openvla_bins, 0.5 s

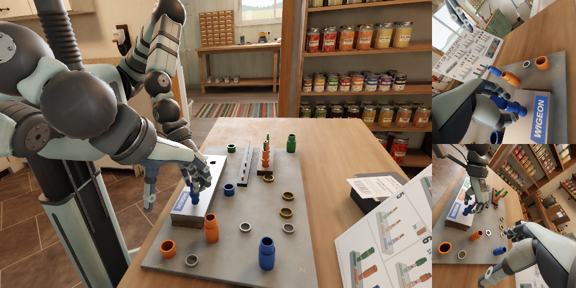R -67 78 396, 6 89 46, 74 -35 58, 81, tips 13 -10 103, 18 89 104, 3 90 105, -11 90 102. L -60 107 614, 8 90 42, -65 -28 71, 26, tips 12 -20 104, 20 -59 105, 5 -59 105, -8 -34 54. Base. Camera 460, -8 -89 -45

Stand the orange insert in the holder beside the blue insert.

128 128 128 128 128 128 255 128 128 128 128 128 128 128 128 128 128 128 128 127 72 102 130 141 135 84 128 128 128 128 128 128 129 128 128 128 128 128 128 128 128
